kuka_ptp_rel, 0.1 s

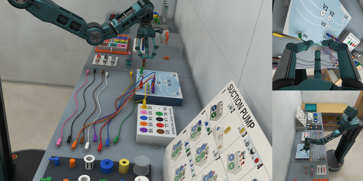R joints -3 54 73 20 -112 114, 640 14 163, 7 -34 -94, -25 -92 32, 27, tips 0 -22 152, 19 11 153, -19 11 152. Torso joints 628. Base. Camera 242 -1289 705, 23 85 -48, 97 -22 9

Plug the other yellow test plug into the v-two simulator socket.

PTP_REL {A1 0.51, A2 -0.87, A3 2.99, A4 2.53, A5 0.55, A6 3.14}
GRIP(26.8)
